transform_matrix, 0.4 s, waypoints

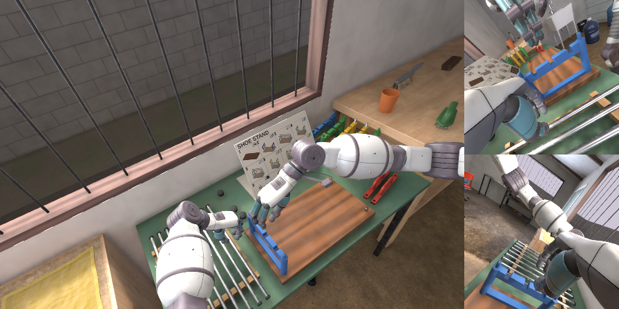R 574 200 217, -1 30 -95, 2 95 30, 22, tips 22 37 153, 34 79 155, 9 79 155. L 668 306 73, -1 -4 -100, -1 100 -4, 19, tips 21 -38 153, 34 -77 155, 9 -78 154. Base. Camera 211 444 918, 68 -30 -67, -51 -85 -13
right matrix: -1.000 0.024 -0.006 0.574 0.021 0.953 0.301 0.200 0.013 0.301 -0.954 0.217; gripper: 0.022; thumb: 0.022 0.037 0.153; index: 0.034 0.079 0.155; middle: 0.009 0.079 0.155
left matrix: -1.000 -0.008 -0.006 0.668 -0.007 0.999 -0.038 0.306 0.006 -0.038 -0.999 0.073; gripper: 0.019; thumb: 0.021 -0.038 0.153; index: 0.034 -0.077 0.155; middle: 0.009 -0.078 0.154
base: 0.000 0.000 0.000

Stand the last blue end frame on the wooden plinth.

right matrix: -0.990 0.141 0.019 0.612 0.141 0.951 0.275 0.131 0.020 0.275 -0.961 0.277; gripper: 0.015; thumb: 0.022 0.043 0.152; index: 0.034 0.076 0.154; middle: 0.009 0.075 0.154
left matrix: -1.000 -0.009 0.002 0.669 -0.009 0.999 -0.035 0.304 -0.002 -0.035 -0.999 0.059; index: 0.033 -0.077 0.155; middle: 0.009 -0.077 0.155
